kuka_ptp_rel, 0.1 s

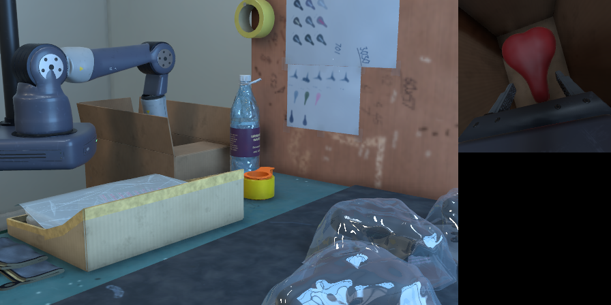R joints -41 94 78 72 25 20, 295 323 567, -26 30 -92, 76 66 1, 85. Torso joints 546. Camera 461 -1511 1186, 5 98 -21, 100 -5 -1

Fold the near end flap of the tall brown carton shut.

PTP_REL {A1 -0.57, A2 -3.56, A3 3.10, A4 -0.30, A5 -0.03, A6 1.02}
GRIP(49.6)
